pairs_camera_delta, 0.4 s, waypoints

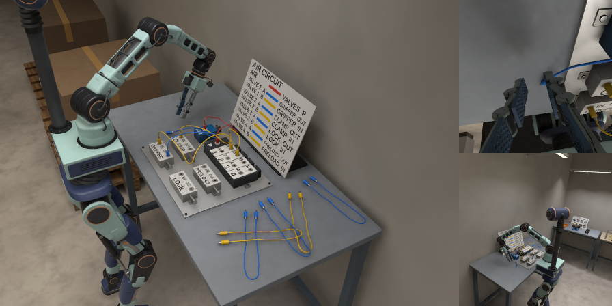R -221 -188 2034, -41 88 23, 65 46 -60, 28. Base. Camera 1161, 1 -79 -61

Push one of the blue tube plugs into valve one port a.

position x=-22 y=+35 z=-22 rotation rx=-0.4 ry=+20.5 rz=+18.0 | base forward=+0 left=+0 turn_left=+0.0
